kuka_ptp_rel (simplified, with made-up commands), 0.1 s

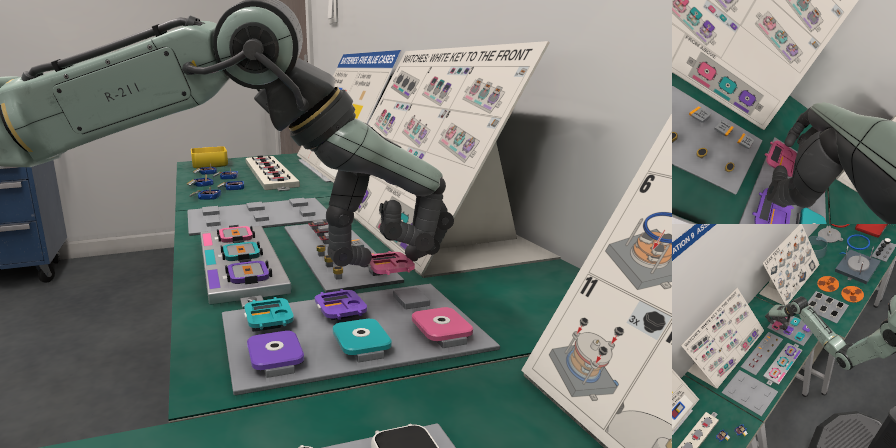R joints -4 19 87 10 -70 -15, 696 90 840, 0 0 -100, 95 32 0, 22, tips 22 27 129, 23 84 131, 8 53 78, -13 50 70. Torso joints 672. Camera 709 -461 1050, -12 95 -28, 99 12 -3

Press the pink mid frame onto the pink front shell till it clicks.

PTP_REL {A1 -1.85, A2 -2.08, A3 3.76, A4 -1.01, A5 -1.64, A6 1.18}
GRIP(6.9)
